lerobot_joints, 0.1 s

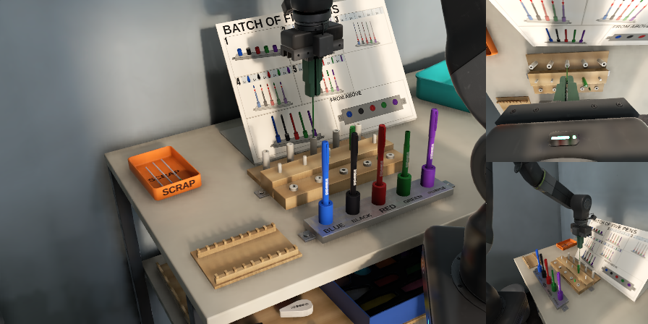R joints 43 34 86 0 60 5, 370 -382 160, 0 0 -100, -75 -66 0, 3. Torso joints 441. Camera 257 629 550, 22 -85 -47, -97 -21 -7
{"j1.pos": 43.3, "j2.pos": 33.8, "j3.pos": 85.9, "j4.pos": 0.1, "j5.pos": 60.2, "j6.pos": 5.4, "grip.pos": 2, "t1.pos": 441.1}

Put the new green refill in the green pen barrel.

{"j1.pos": 43.4, "j2.pos": 30.9, "j3.pos": 83.7, "j4.pos": 0.1, "j5.pos": 65.3, "j6.pos": 5.3, "grip.pos": 0, "t1.pos": 441.1}
